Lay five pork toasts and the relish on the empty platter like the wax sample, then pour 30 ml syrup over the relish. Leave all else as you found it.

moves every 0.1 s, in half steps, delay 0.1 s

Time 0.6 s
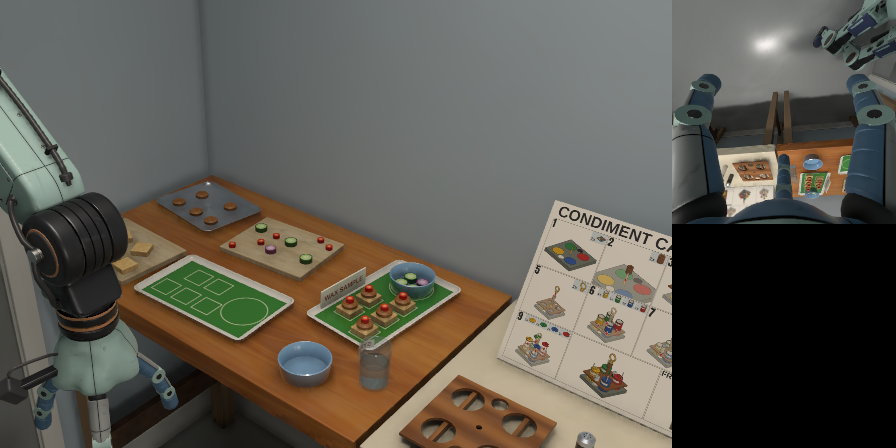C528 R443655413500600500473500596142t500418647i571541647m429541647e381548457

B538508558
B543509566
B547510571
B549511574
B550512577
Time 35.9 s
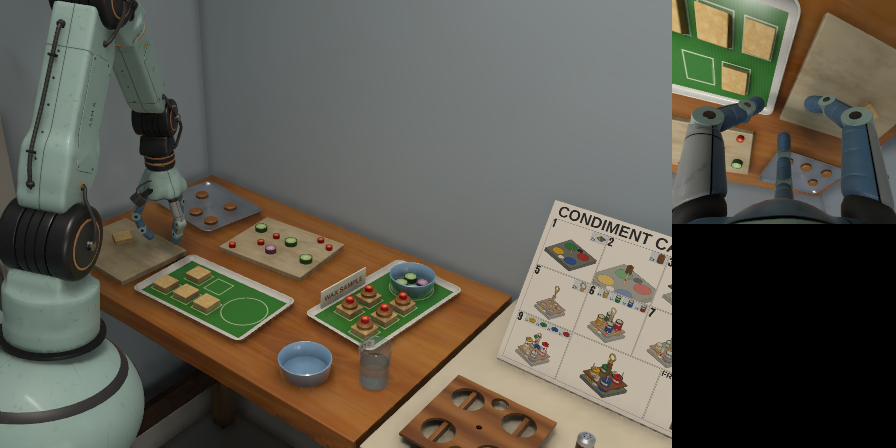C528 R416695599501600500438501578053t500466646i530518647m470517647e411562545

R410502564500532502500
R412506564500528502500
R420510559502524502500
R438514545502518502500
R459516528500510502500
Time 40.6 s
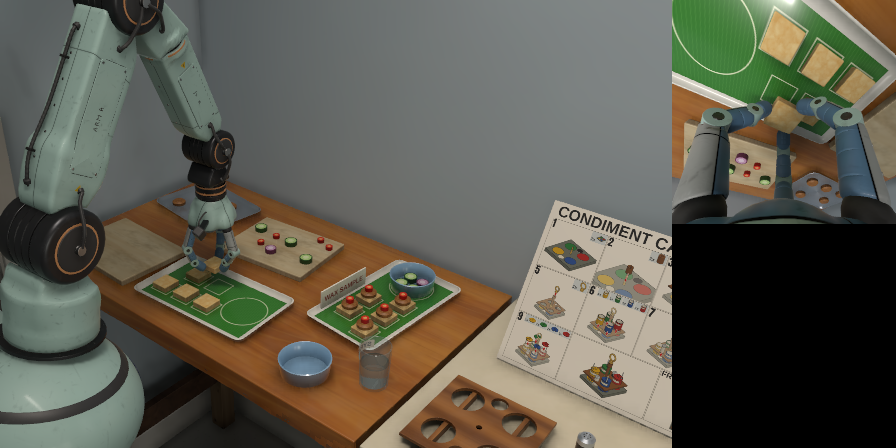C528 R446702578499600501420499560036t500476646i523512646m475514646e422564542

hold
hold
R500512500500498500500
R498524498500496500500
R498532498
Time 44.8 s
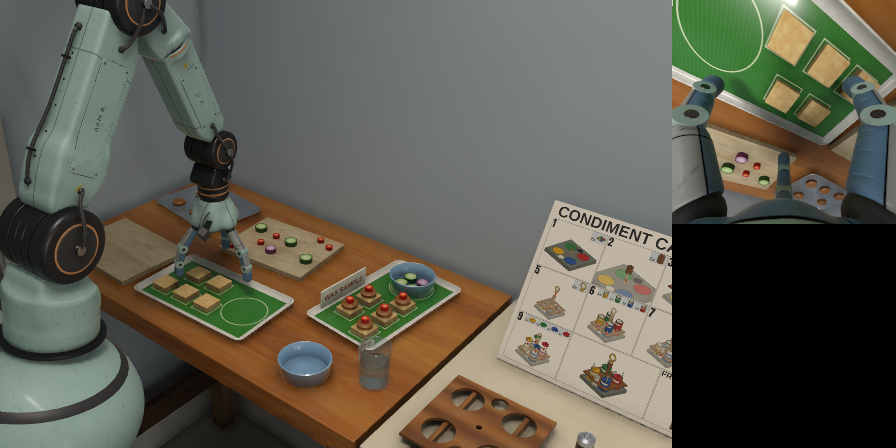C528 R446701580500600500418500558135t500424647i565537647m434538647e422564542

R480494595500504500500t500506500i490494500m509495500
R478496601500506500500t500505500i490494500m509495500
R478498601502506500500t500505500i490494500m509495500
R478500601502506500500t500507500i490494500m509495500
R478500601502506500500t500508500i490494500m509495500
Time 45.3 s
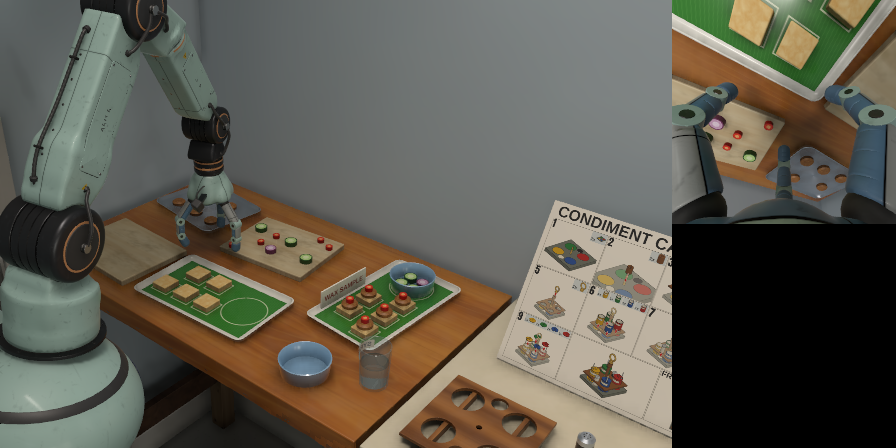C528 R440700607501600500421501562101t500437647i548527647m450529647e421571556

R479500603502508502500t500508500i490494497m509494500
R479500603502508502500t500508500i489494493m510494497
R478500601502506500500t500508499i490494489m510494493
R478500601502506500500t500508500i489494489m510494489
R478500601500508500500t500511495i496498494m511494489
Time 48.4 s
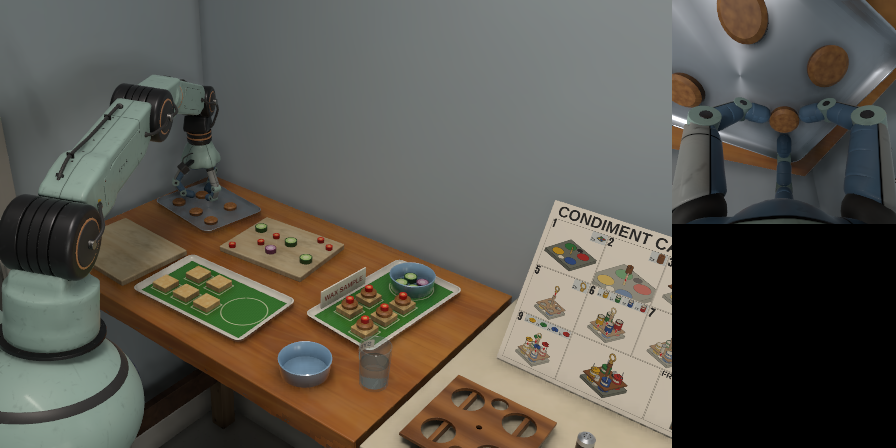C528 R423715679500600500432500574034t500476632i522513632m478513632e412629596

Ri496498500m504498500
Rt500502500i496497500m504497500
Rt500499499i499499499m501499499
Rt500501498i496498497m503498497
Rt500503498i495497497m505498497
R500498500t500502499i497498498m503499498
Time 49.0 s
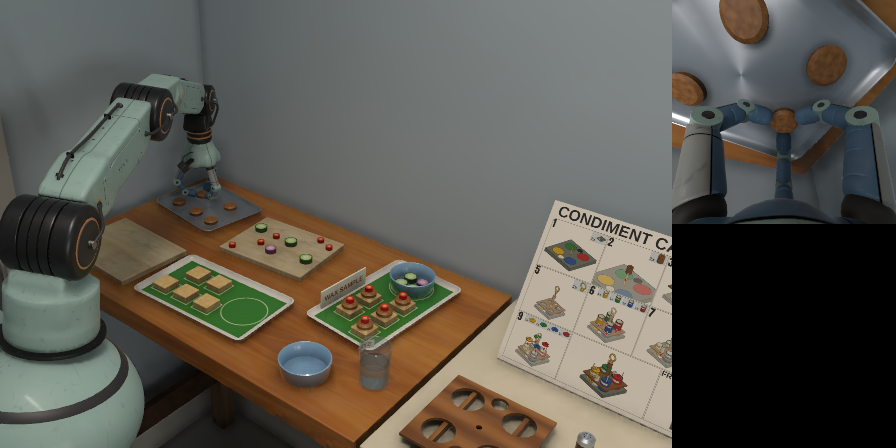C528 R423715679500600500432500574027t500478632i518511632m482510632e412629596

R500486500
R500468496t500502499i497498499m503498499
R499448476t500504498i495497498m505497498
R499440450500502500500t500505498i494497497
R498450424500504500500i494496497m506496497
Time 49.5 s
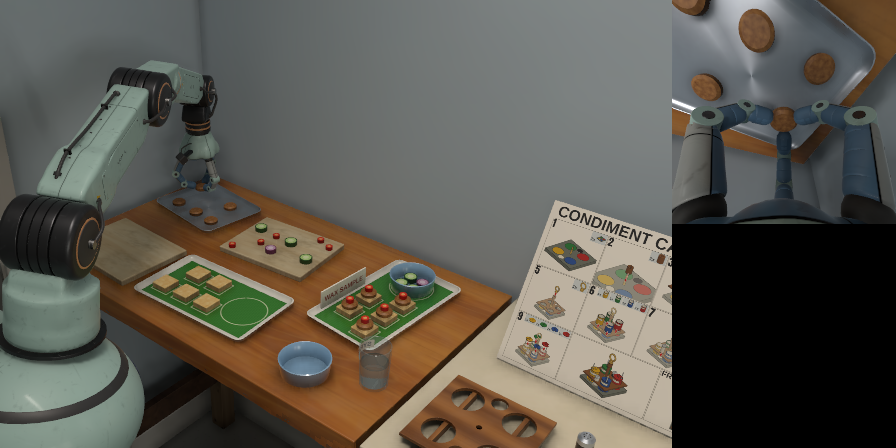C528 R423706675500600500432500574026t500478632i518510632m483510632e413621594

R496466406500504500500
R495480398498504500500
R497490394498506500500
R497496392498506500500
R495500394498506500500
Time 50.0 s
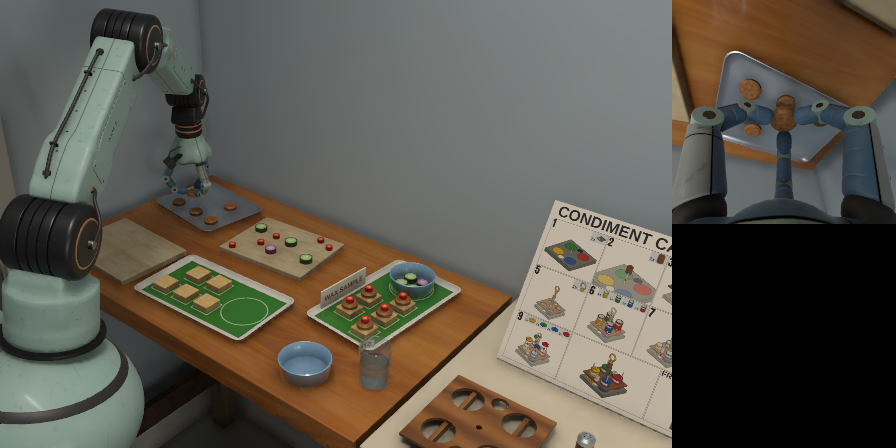C528 R422700649500600501436499577026t500479632i518510632m483510632e414590578

R495500394498506500500
R497500396496506500500
R497500392496506500500
R497500394498506500500
R497500394498506500500
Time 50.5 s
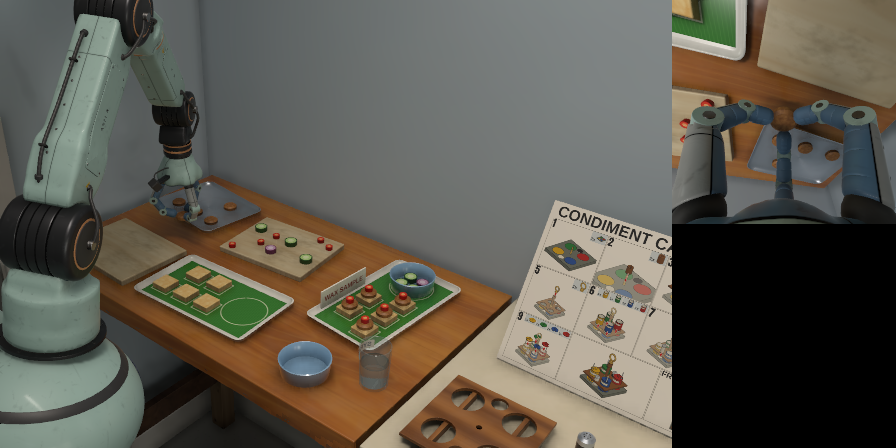C528 R421700620500600501440499580025t500479632i518510632m483510632e414574563

R495502394498506500500
R497502394498506500500
R497502396498504500500
R496506400498504500500i494496496m506495496
R496508408498504500500
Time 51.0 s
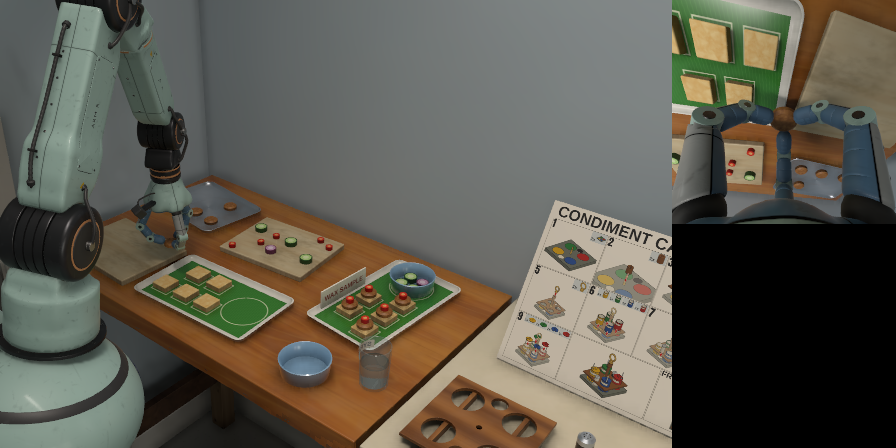C528 R421700588500600501445499583025t500479632i518510632m483510632e413563545

R499512432
R499514456
R498510478
hold
hold
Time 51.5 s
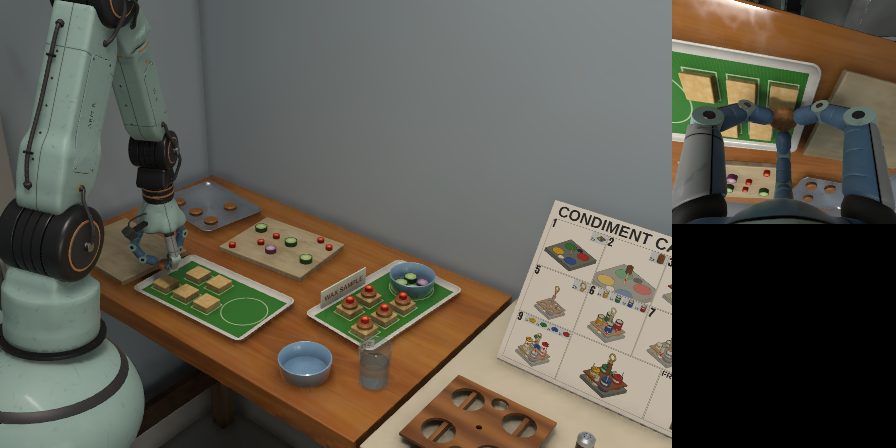C528 R420703577500600500446500584025t500478632i518510632m483510632e413561541

hold
R502510500
R502524500
R500532500
R500532500
R500528500
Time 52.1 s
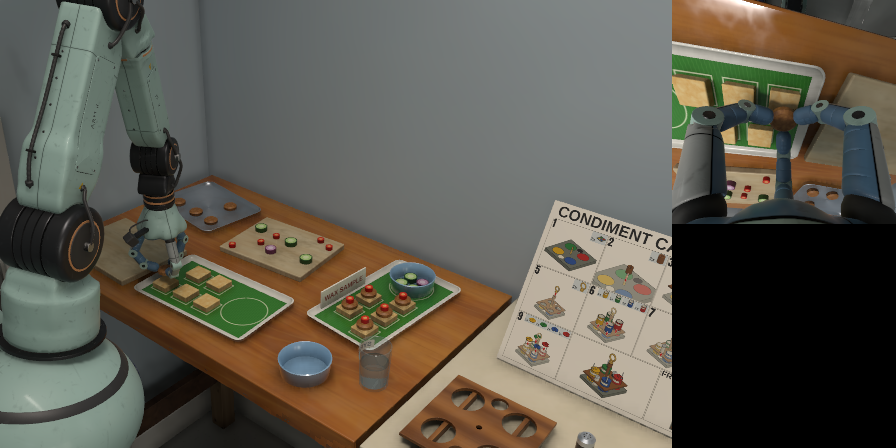C528 R420708577500600500446500584025t500478632i518510632m483510632e415565548

R500520500
R500510500
hold
hold
Rt500502499i497498498m503497498
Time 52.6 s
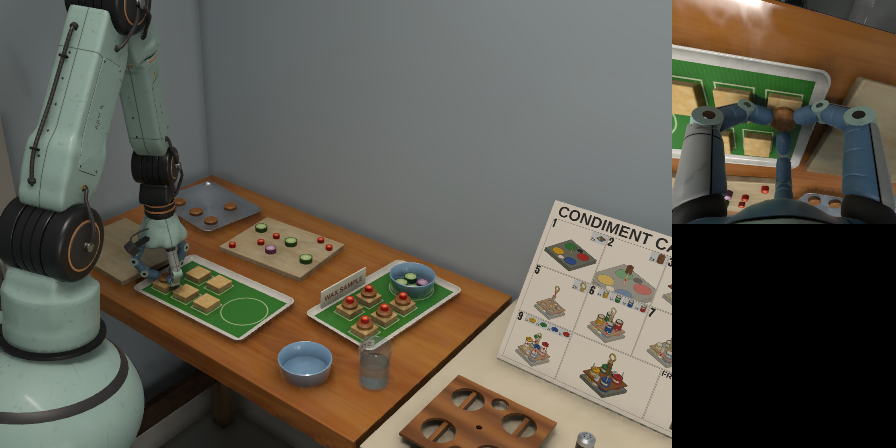C528 R420711577500600500446500584026t500478632i518510632m482510632e416566550

Rt500501500i499500500m501500500
Rt500498500i502501500m498501500
Rt500496500i504502500m496502500
Rt500492502i507504501m493504501
Rt500493501i506504501m493505501
Rt500497500m496503500
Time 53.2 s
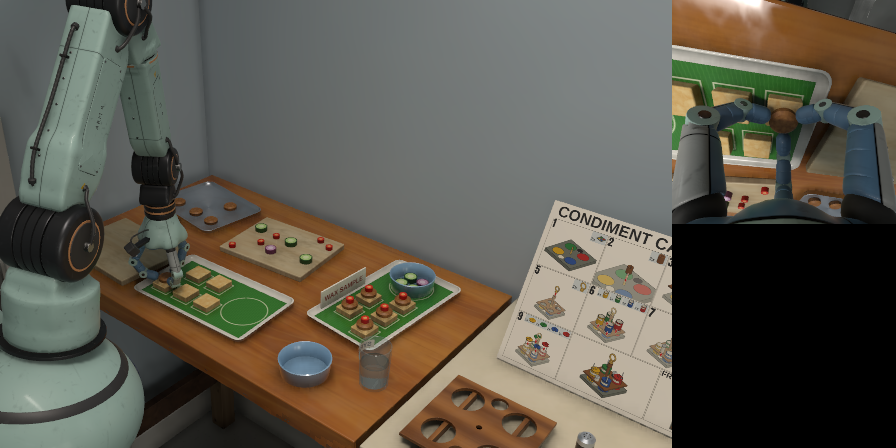C528 R420711577500600500446500584034t500474632i522512632m479512632e416566550

Ri501501500
R500492500
R500476500
R503462514
R510452539500498500500
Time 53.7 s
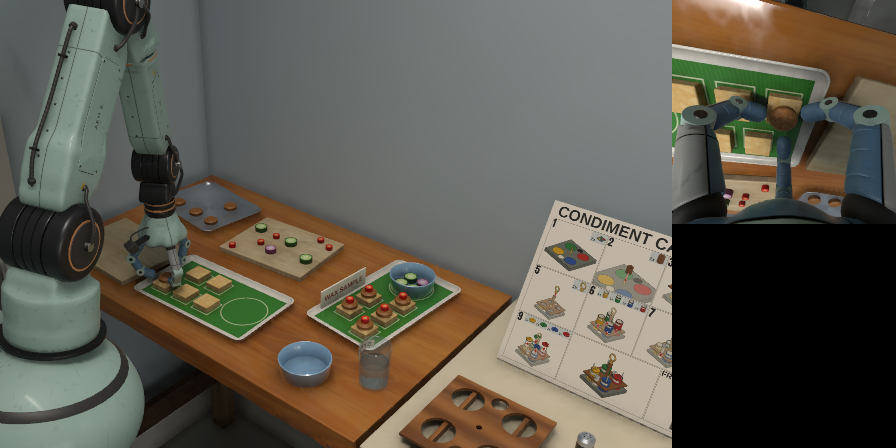C528 R420709578500600500446500584042t500471632i525514632m475514632e415565548

R517456567500496500500
R523470588500492500500
R526484598500492500500
R527492602500492500500
R527496602500490500500
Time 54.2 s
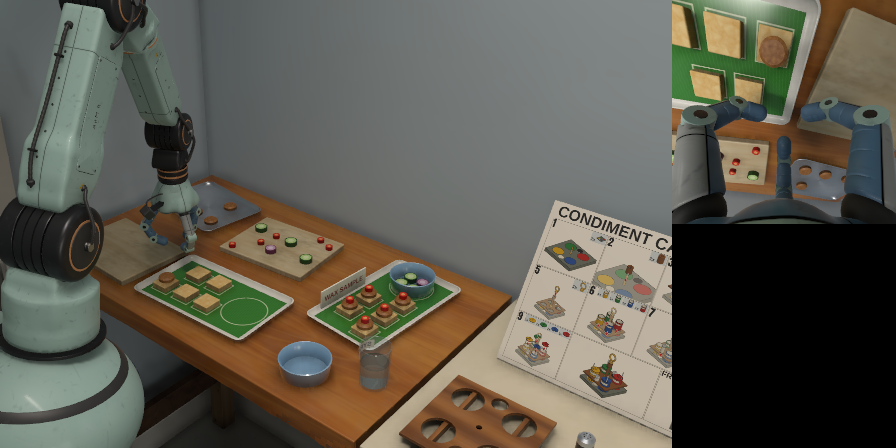C528 R425700596500600500442500581042t500471632i525514632m475514632e415565549

R527498602502490500500
R527500600502490500500
R527500600502490500500
R527500602502490500500
R527500602502490500500
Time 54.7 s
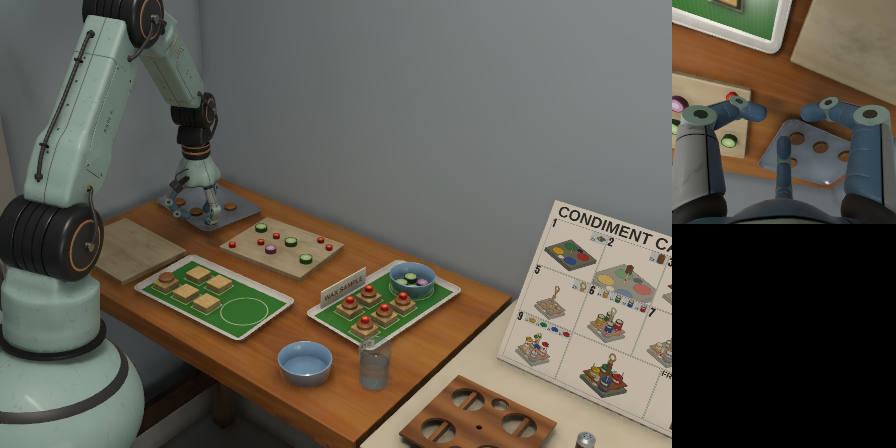C528 R432699624500600500434500575042t500471632i525514632m475514632e418576563

R527502600502490500500
R527502600502490500500
R526504598502492498500
R526506594502494498500
R520510576502496500500
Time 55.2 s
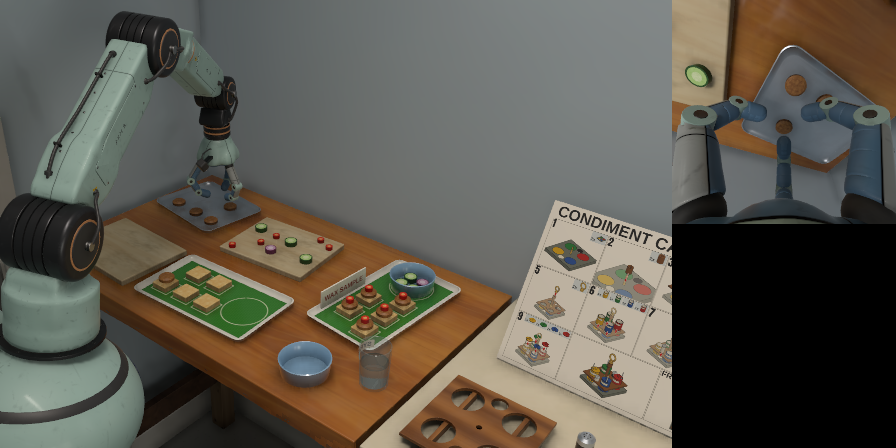C528 R439700651500600499428500569042t500471632i525514632m475514632e421593578

R514514553502496500500
R509512529
R503506512
hold
hold
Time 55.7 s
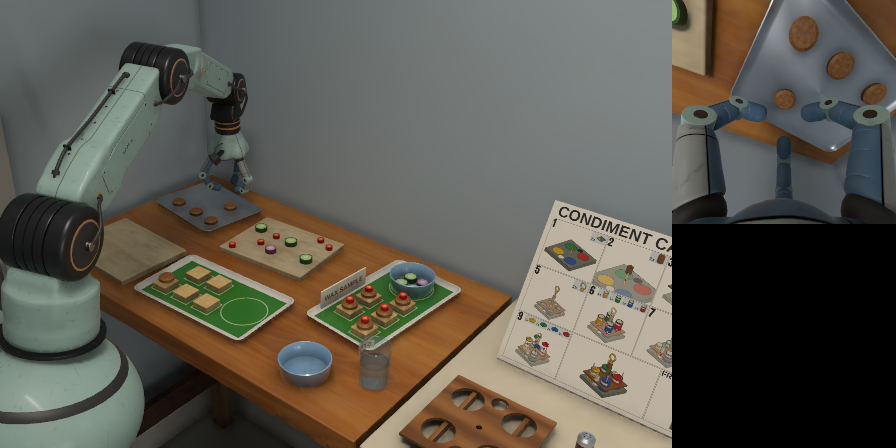C528 R443702664500600500426500567042t500471632i525514632m475514632e422607586

R500514500
R500530500
R500544500
R500550500
R500542500
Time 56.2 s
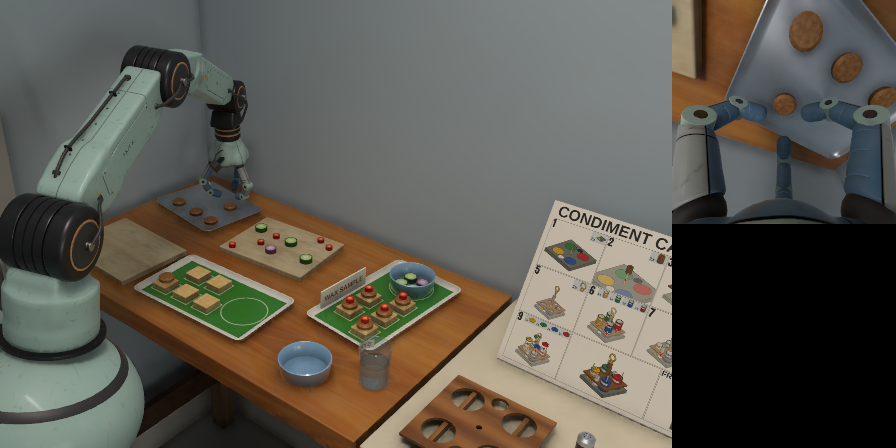C528 R442708664500600500426500567042t500471632i525514632m475514632e423609587

R500528500
R500514500
hold
hold
hold
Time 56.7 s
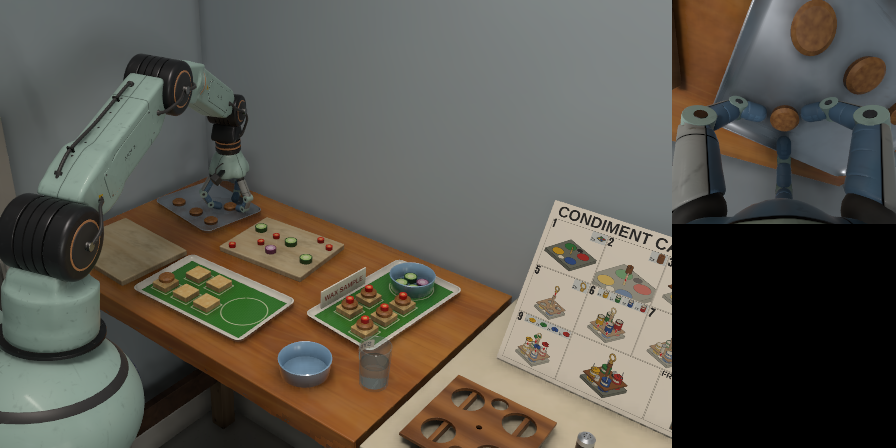C528 R442715664500600500426500567042t500471632i525514632m475514632e423613589

Rt500506500i496498500m504498500
hold
Ri496498500
Rt500503500i496498500m504498500
Ri496498500
Rt500498500i501500500m504498500
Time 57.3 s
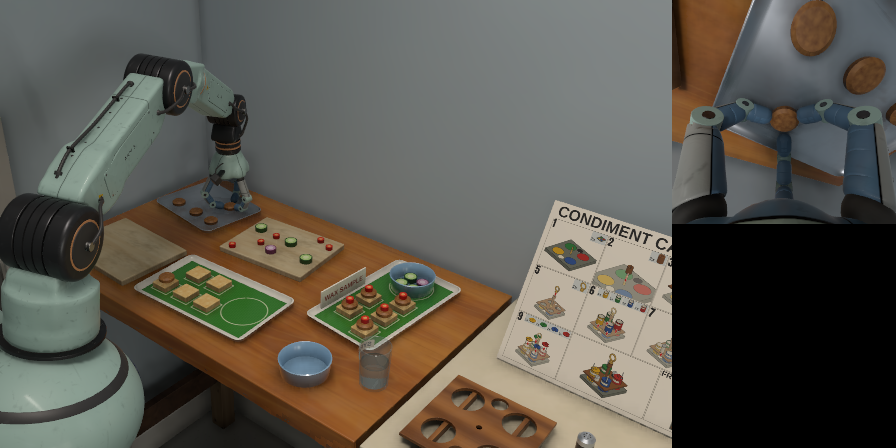C528 R442715664500600500426500567031t500477632i520512633m480512632e423613589

Ri501500500m504498501
Rm504498501
Rm504497500
Rt500501500m500499500
Rt500503499i497498498m502498498
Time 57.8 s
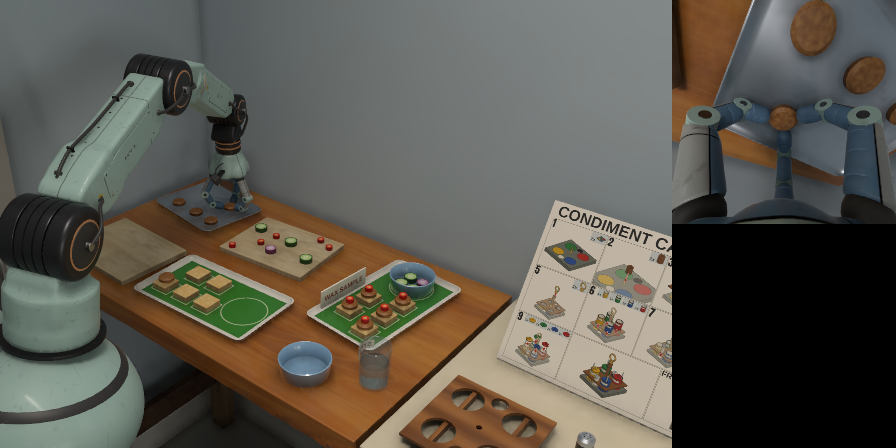C528 R442715664500600500426500567029t500475632i521512633m485509633e423613589

Ri496498498m502499498
R500492500t500503499i496497498m503498498
R500474498t500503499m504498498
R498454484500502500500t500504499i496497498m504498498
R496438460500504500500
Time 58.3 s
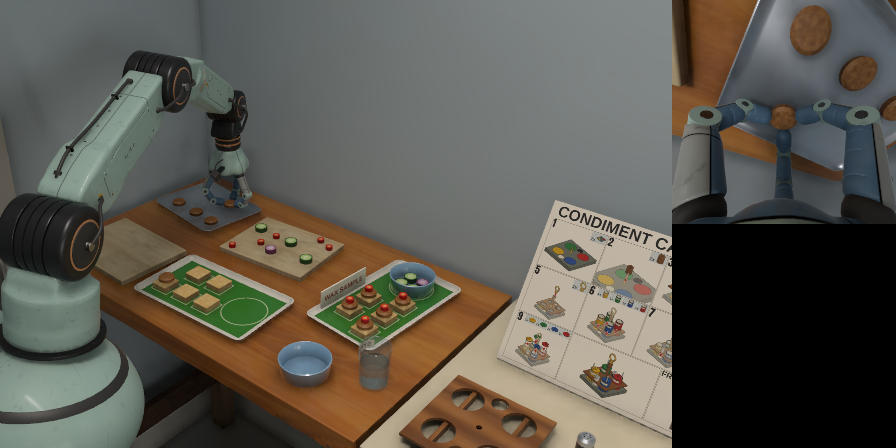C528 R442711663500600500426500567026t500477632i519511632m485508632e423611588

R493438432500506500500t500504498i495498498
R490454409500506500500m504497498
R487474397498508500500t500505497i494497497m505497497
R487486391498510500500m506496496
R486494389498510500500t500505497i493496496m507496496
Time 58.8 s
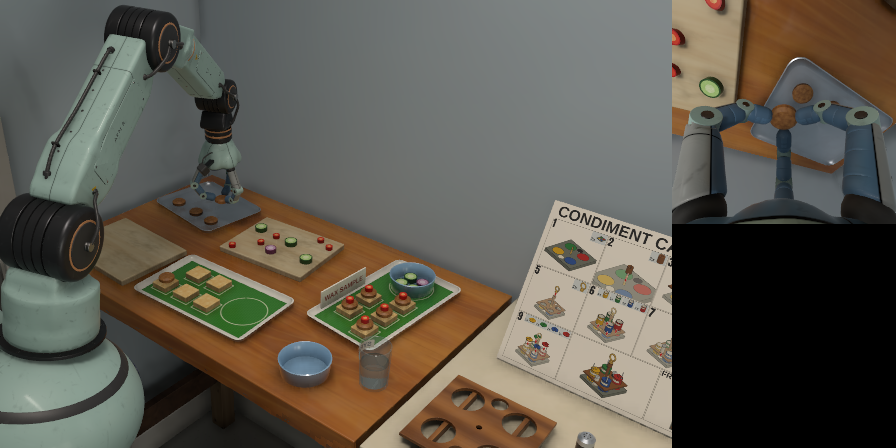C528 R440699641500600501431500572026t500477632i519512632m485508632e422588574

R488498387498510502500
R488500389498510502500
R486500389498510500500
R487502391498510500500
R488500389498510500500
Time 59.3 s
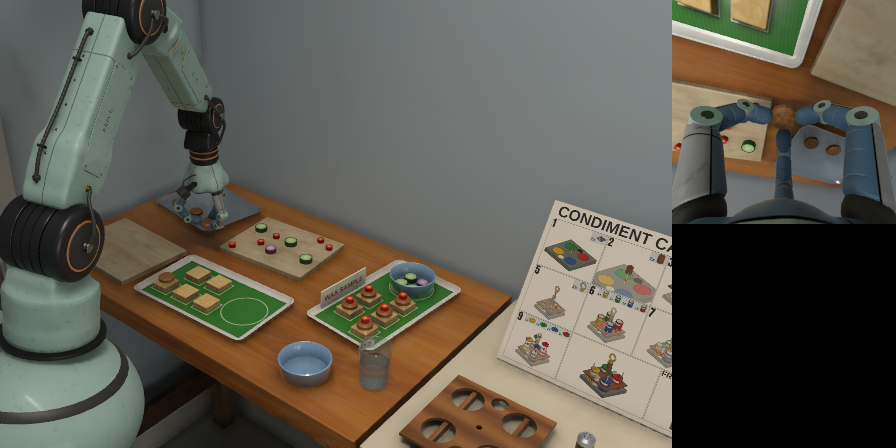C528 R437699611500600501438499578026t500477632i519512632m485508632e420572557

R488500389498508500500
R486502389498508500500
R487504393498508500500
R489506397498506500500
R491510410498504500500
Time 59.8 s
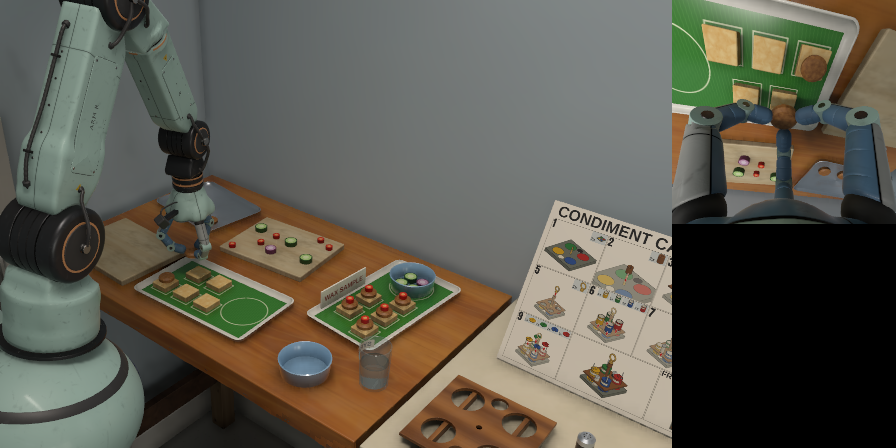C528 R433699581500600501444499583025t500477632i519512632m485508632e417562541

R491514437498504500500
R494512464
R499506486
hold
R500500500498500500500
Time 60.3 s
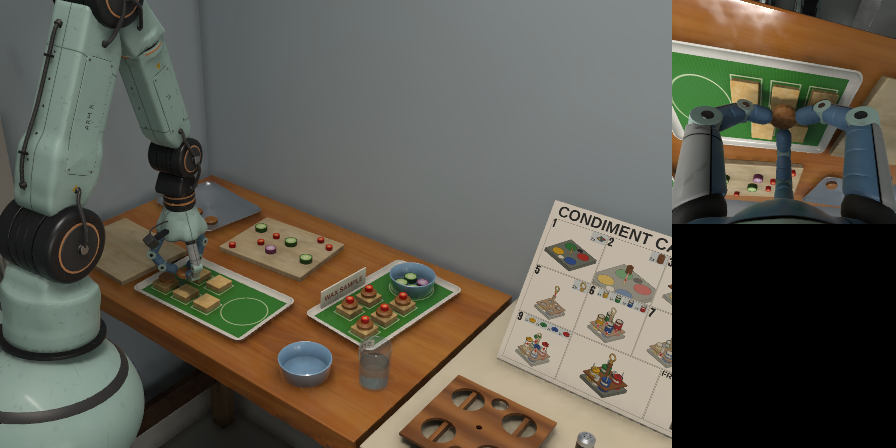C528 R432702569500600501446500584025t500477632i519512632m485508632e416560536

hold
hold
R500514502
R502526502
R502534502
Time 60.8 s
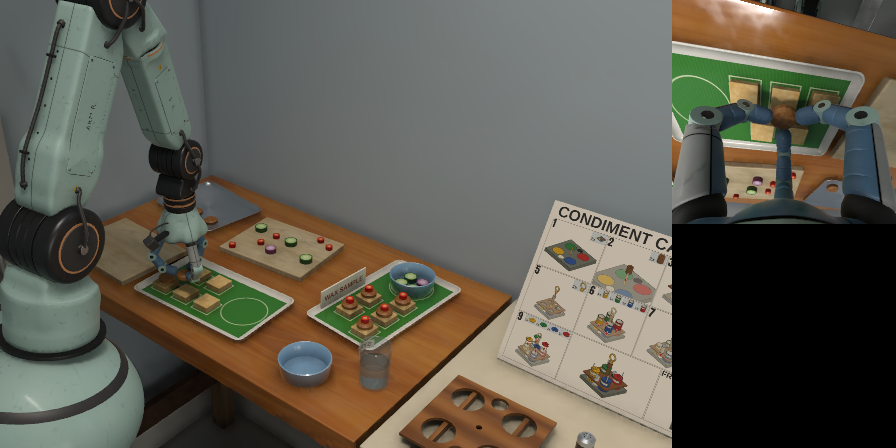C528 R432704569500600500446500584025t500477632i519512632m485508632e417560538

R500536502
R500530502
R500520500
R500510500
hold
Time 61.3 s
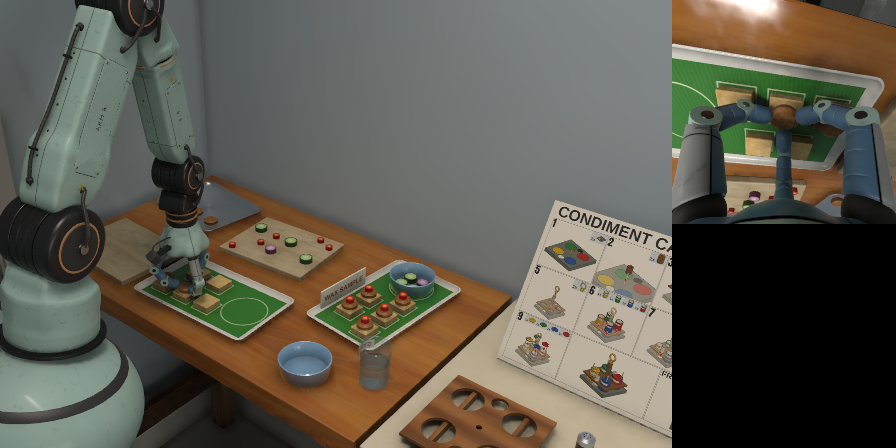C528 R432711569500600500446500584025t500477632i519512632m485508632e421565545

hold
Rt500504498i495497498m505498498
Rt500501499i498499499m502499499
Rt500499500i501501500m499501500
Rt500497500i503502500m497502500
Rt500494500i505503500m495503500
Rt500492501i507504501m489506501
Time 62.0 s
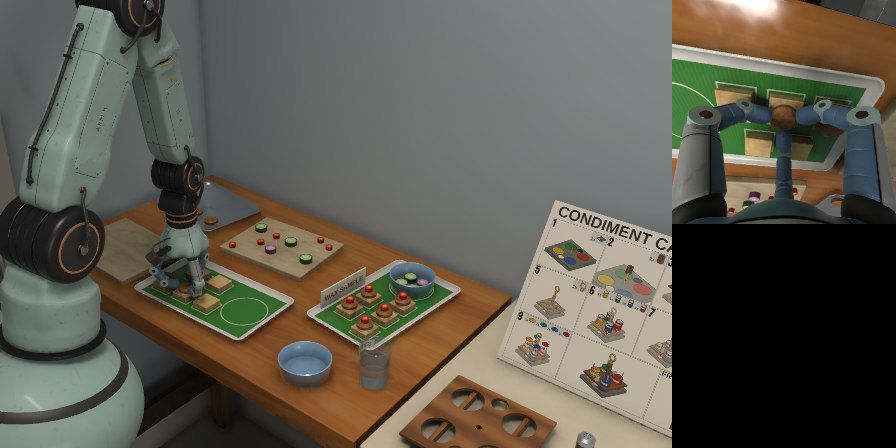C528 R432711569500600500446500584029t500475632i521513632m484509632e421565546

Rt500496501i504502501m492505501
Rt500499500
R500498500t500501500m498501500
R500484500t500501500i500499500
R498470504
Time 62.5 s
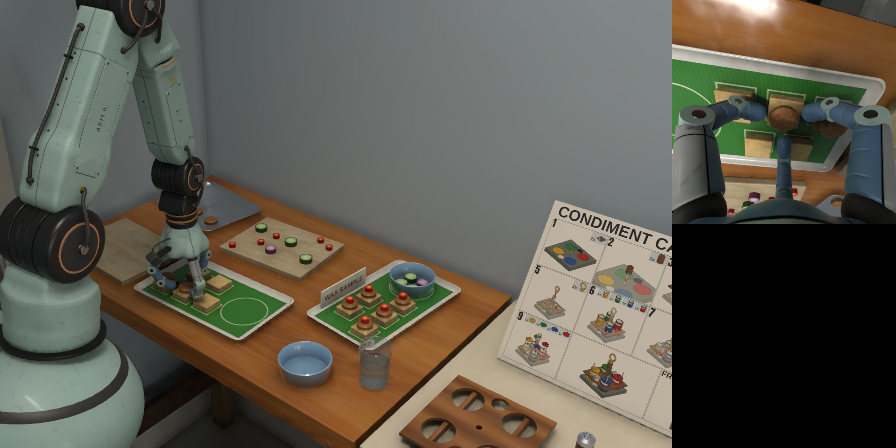C528 R432711569500600500446500584043t500470632i526515633m475514633e421565546

R497458526500502500500
R496454555500506500500
R492462579500508500500
R490478594500510500500
R491488602500512502500
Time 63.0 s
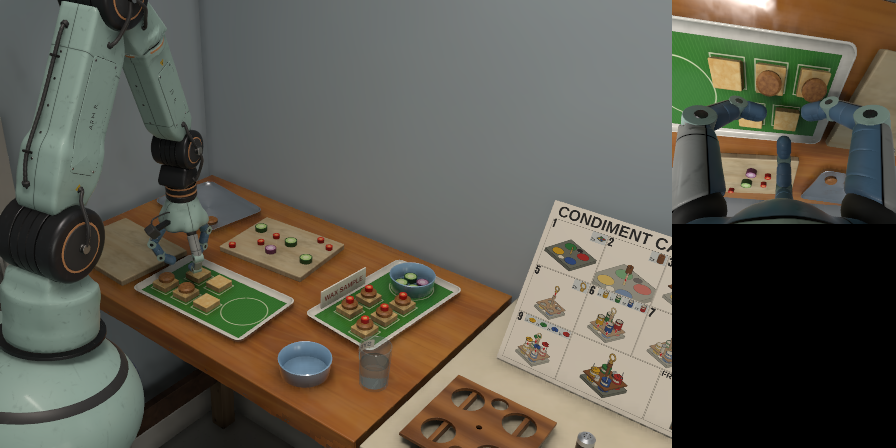C528 R431701580500600500449500586043t500471633i526514633m475514632e416562541

R491494602500512502500
R491498602502512500500
R491500602502514500500
R491500602502514500500
R489500604502514500500
